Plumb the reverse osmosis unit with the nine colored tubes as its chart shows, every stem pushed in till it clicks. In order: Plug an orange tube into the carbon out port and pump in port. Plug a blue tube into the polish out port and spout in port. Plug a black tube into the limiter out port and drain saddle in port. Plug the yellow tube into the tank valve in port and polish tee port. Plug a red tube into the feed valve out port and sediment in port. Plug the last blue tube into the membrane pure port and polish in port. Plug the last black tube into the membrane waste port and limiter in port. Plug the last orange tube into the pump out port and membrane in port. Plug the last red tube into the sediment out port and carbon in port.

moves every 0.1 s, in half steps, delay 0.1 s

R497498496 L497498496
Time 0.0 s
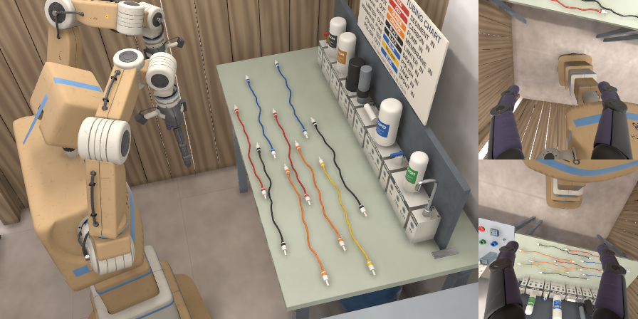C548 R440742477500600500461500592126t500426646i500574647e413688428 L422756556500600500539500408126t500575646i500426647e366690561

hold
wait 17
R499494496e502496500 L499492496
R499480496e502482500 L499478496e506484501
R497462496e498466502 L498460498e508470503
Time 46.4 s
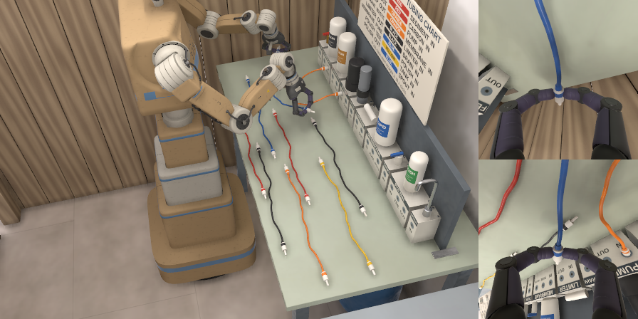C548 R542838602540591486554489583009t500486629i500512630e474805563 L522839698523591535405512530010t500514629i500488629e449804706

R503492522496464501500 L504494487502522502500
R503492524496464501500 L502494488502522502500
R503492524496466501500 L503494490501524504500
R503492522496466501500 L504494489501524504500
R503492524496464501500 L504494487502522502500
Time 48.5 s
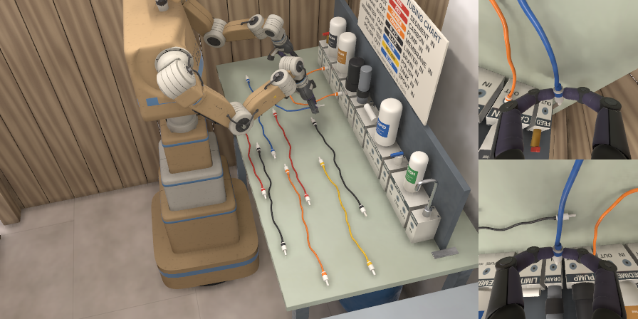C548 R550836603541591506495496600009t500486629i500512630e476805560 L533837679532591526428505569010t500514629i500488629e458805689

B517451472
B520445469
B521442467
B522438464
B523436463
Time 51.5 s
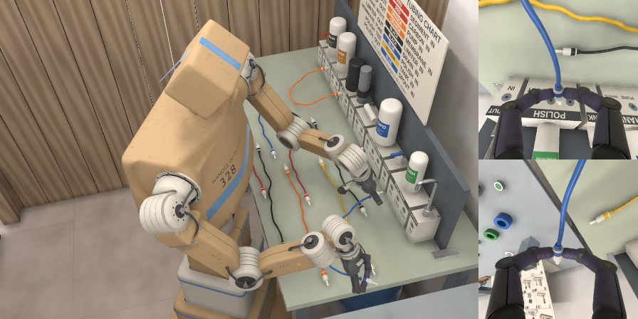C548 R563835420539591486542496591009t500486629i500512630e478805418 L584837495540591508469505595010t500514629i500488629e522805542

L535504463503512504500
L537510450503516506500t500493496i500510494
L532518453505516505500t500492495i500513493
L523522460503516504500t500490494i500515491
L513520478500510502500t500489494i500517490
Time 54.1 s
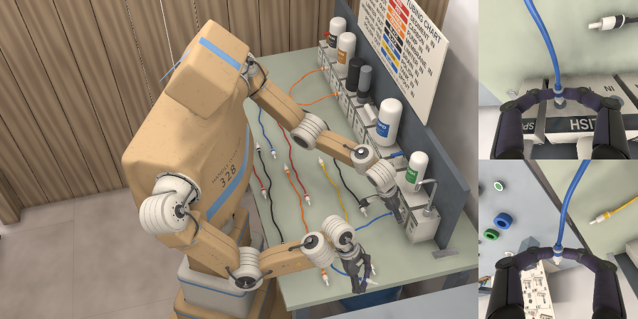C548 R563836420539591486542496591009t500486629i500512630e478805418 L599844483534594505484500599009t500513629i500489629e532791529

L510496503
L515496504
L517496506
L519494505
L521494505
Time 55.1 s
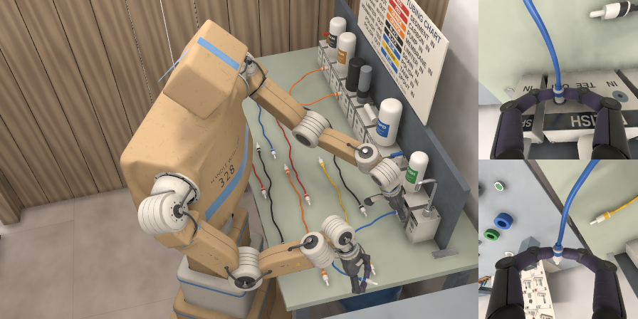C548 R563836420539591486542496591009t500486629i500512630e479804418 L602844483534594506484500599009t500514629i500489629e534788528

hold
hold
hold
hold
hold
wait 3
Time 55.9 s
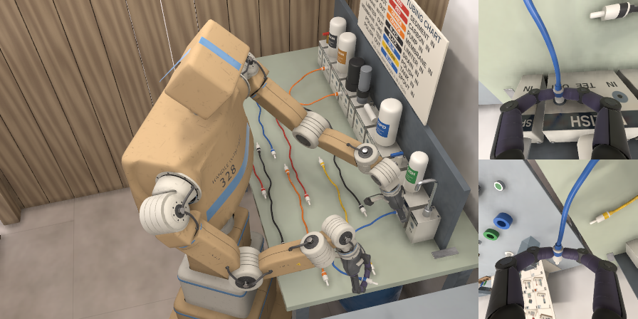C548 R563836420539591486542496591009t500486629i500512630e478805418 L602844483534594505484500599009t500514629i500489629e533789528

hold
hold
Lt500490494i500515491
Lt500496498i500506497
Lt500501500i500499500
Lt500503500i500497500
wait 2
L496494503
L492482503
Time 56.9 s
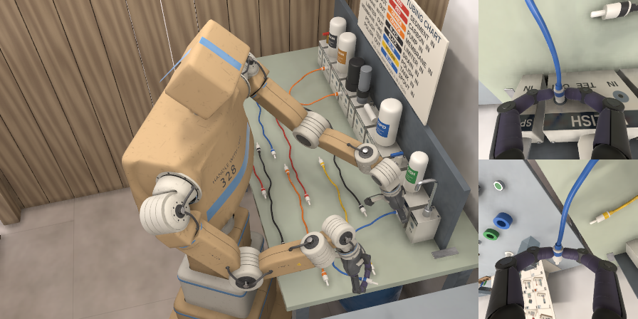C548 R563836420539591486542496591009t500486629i500512630e478805418 L602844483534594505484500599015t500517629i500486629e534789528

L487470506
L475466520495502497500i500498501
L463468538489504496500t500500501
L455474551487506494500i500498501
L452478558487506492500
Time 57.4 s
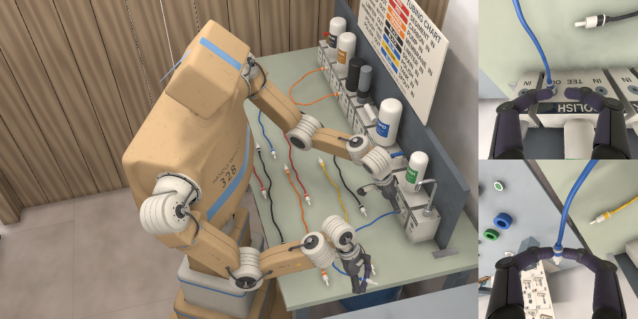C548 R563836420539591486542496591009t500486629i500512630e478805418 L596837488537593499487506599016t500517630i500484630e529797534

L461484548491504493500
L473490534493502495500
L484494518
hold
hold
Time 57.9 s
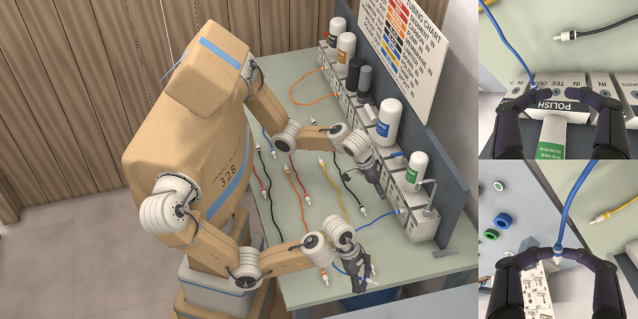C548 R563835420539591486542496591009t500486629i500512630e478805418 L589834498542590491490514598017t500517630i500484630e517808541

hold
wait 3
L496498499
hold
hold
hold
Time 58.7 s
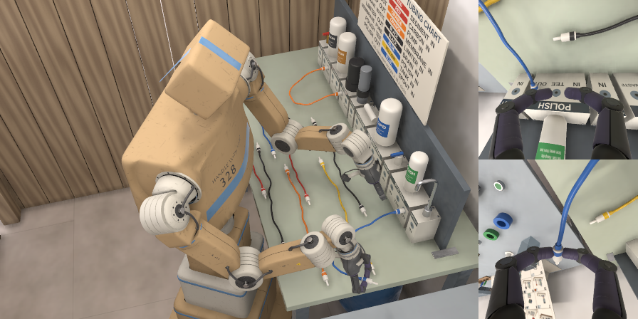C548 R563836420539591486542496591009t500486629i500512630e478805418 L589834497542591492490514599017t500517630i500484630e517808541

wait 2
B499502504
B498507515
B496513529
B493519543
B490525554
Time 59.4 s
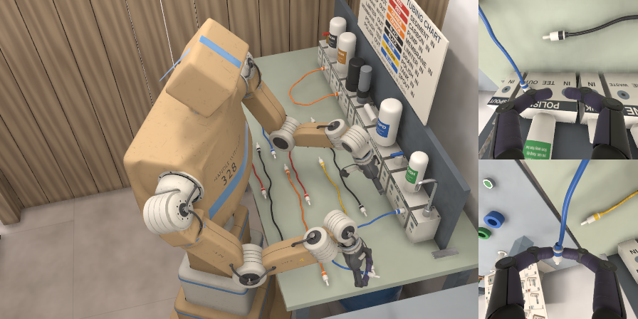C548 R566836427539591488537496593009t500486629i500512630e482805423 L588834506542591494485513598017t500517630i500484630e515808547

B489529562
B488531569
B487532572
B487532571
B487531567
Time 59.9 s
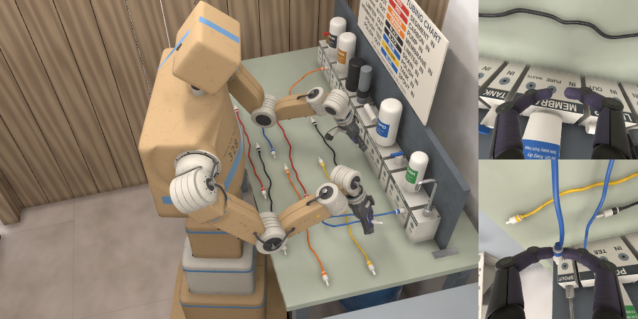C548 R577836474541591498514496599009t500486630i500512630e496805448 L579834556542591504462514592017t500517630i500484630e498809577

B489528561
B491524552
B493518538
B496512525
B498505511
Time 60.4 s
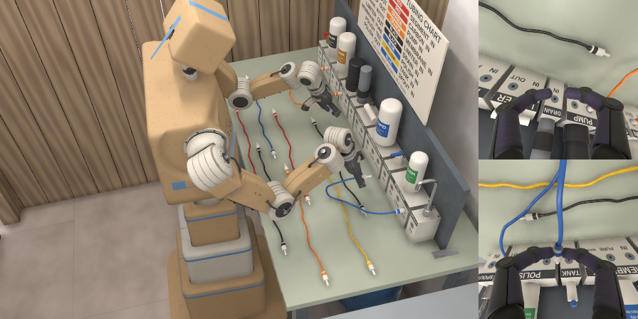C548 R576835515541591506493496600009t500486629i500512630e503805473 L562834596541591512444514582017t500517630i500484630e478808600

hold
hold
hold
hold
hold
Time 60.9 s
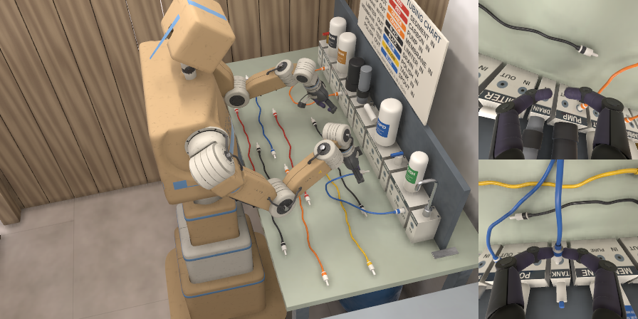C548 R576836519540591507491496600009t500486629i500512630e503805476 L560834599540591513442514581017t500517630i500484630e476808602

hold
hold
hold
hold
hold
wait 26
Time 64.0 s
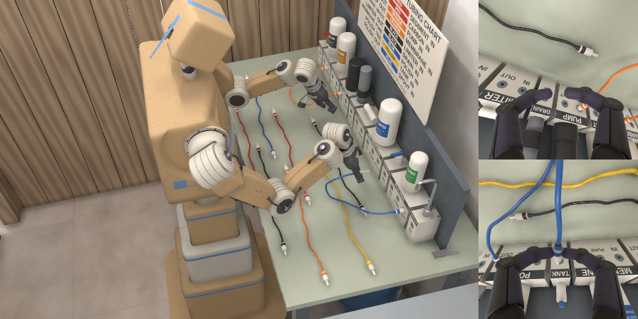C548 R576836519540591507491496600009t500486629i500512630e503805475 L560834599540591513443514581017t500517630i500484630e476808601

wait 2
R509496480
R521496461500498500500
R534498441498498500500
R544498425498498502500
R544500415498496502500
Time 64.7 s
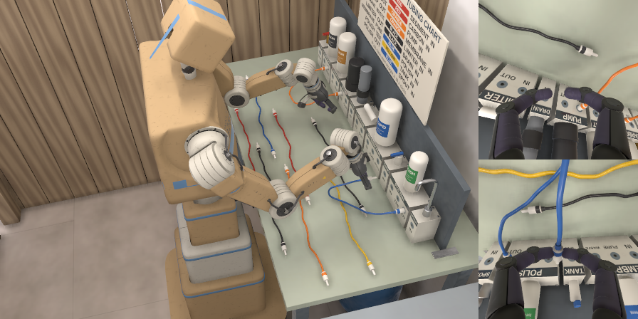C548 R582836509540591507490497599009t500486629i500512630e504804474 L560834599540591513443514581017t500517630i500484630e476808601

R540502413498496500500
R530506413496496501500t500507496i500489494
R525510407496494503500t500506496i500490494
R521514406496494503500
R519514408496496503500t500507496i500488493
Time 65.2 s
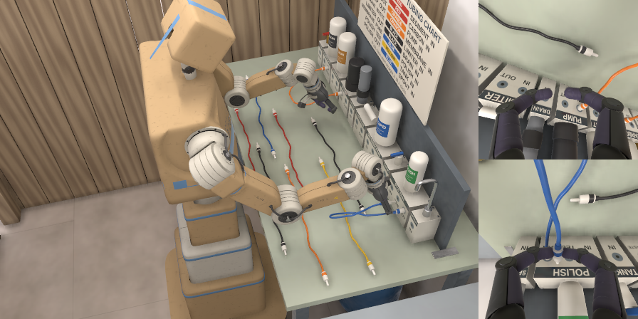C548 R592838485537593507485498599009t500486629i500512630e508802467 L560834599540591513443514581017t500517630i500484630e476808601

R519516420496496501500t500509495i500486492
R517518439t500510494i500484490
R513514462t500511493i500482488
R509510478500500500500i500483490
R503504492t500509495i500485491
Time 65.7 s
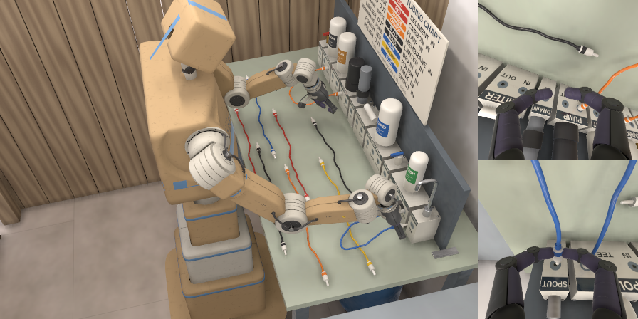C548 R597844468536593506483500599008t500487629i500512630e512800458 L560834599540591513443514581017t500517630i500484630e476808601

Rt500505497i500491495
Rt500505498
hold
Ri500492495
hold
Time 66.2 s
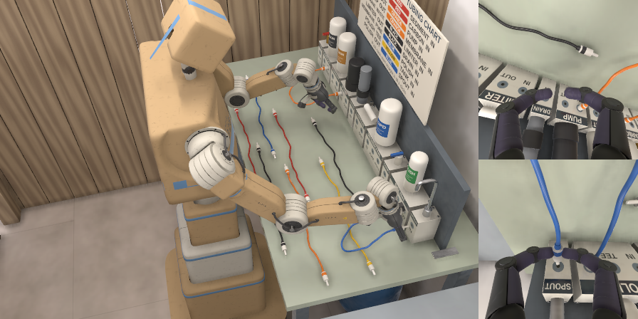C548 R597844467536593506483500599009t500486629i500512630e512799456 L560834599540591513443514581017t500517630i500484630e476808601

R496496503
R497496505
R497496505
hold
hold
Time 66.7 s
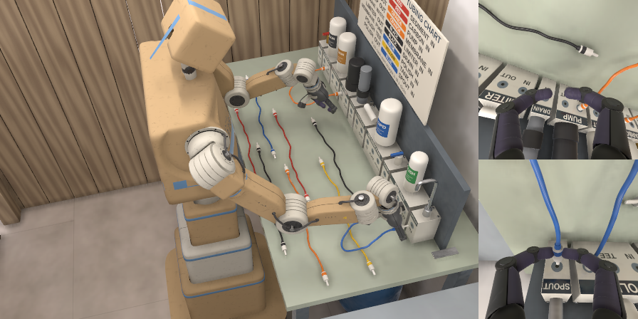C548 R597844468536593506483500599009t500486630i500512630e512799457 L560834599540591513443514581017t500517630i500484630e476808601

hold
hold
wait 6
R502494502498504502500
R506494501499506506500
R508494501
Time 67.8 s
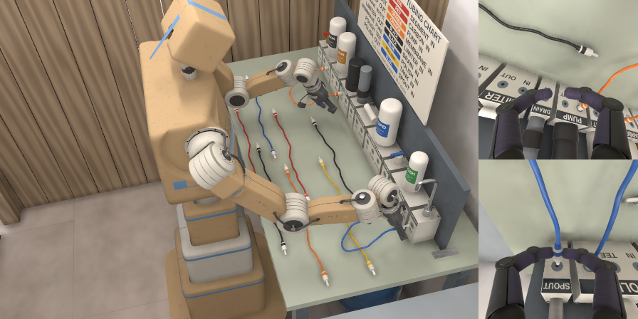C548 R598844468535594505485500599009t500486630i500512630e513799457 L560834599540591513443514581017t500517630i500484630e476808601

R508496503
R509496505
R508496503
R504496501
hold
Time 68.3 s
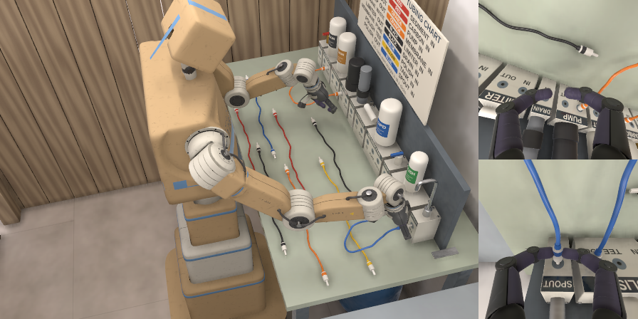C548 R601844468533594505485500599009t500486630i500512630e516795456 L560834599540591513443514581017t500517630i500484630e476808601

hold
hold
hold
R503496504
R508494503
R513494504t500507496i500491496
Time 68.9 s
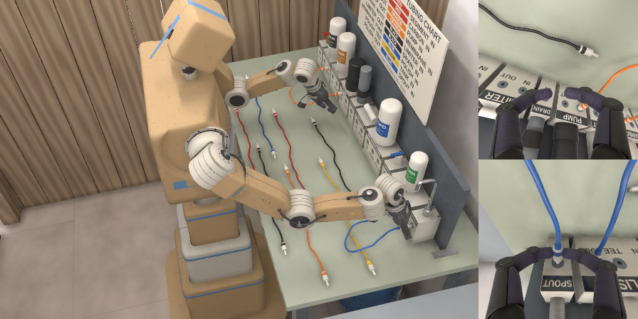C548 R601844468533594505485500599009t500486630i500512630e517794456 L560834599540591513443514581017t500517630i500484630e476808601

R517494506t500508495i500489494
R517494504t500509494i500486493
R515494504t500510494i500484491
Rt500511493i500482489
Rt500513492i500480487
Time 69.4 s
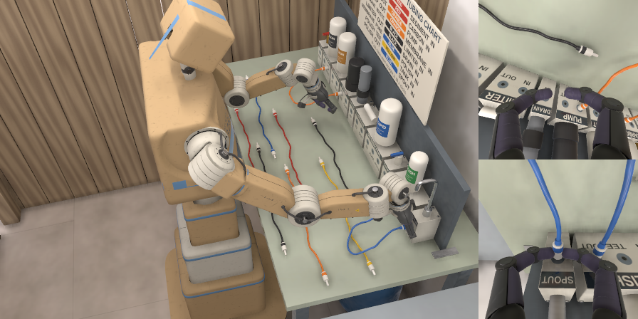C548 R605844469533594505485500599009t500487629i500512630e520790456 L560834599540591513443514581017t500517630i500484630e476808602

R498494500
R490494499
hold
Rt500511493i500482488
Rt500510494i500484490
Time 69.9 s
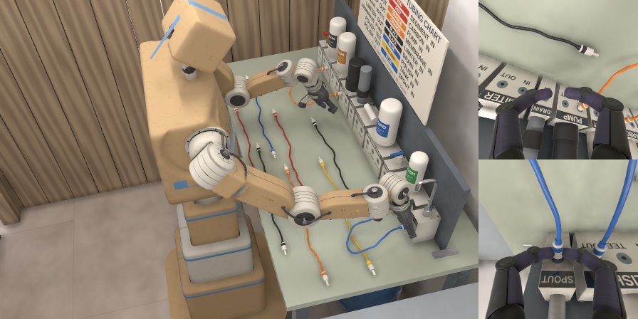C548 R605844469533594505485500599009t500487629i500512630e519791456 L560834599540591513442514581017t500517630i500484630e476808602

Ri500483489
Rt500512492i500481487
Ri500480487
Rt500514492i500478486
hold
R492496501t500511494i500483490
R488496502t500504498i500494497
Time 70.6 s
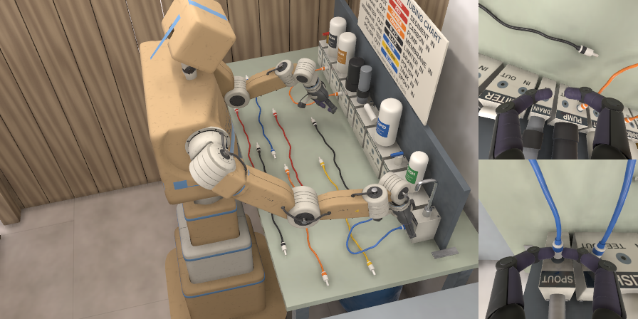C548 R605844469533594505485500599009t500487630i500512631e519791456 L560834599540591513443514581017t500517630i500484630e476809601

R484496500t500499499i500501499
R486498500t500497499i500503499
R490500501t500496500i500505500
R496502503t500497500i500504500
Rt500498500
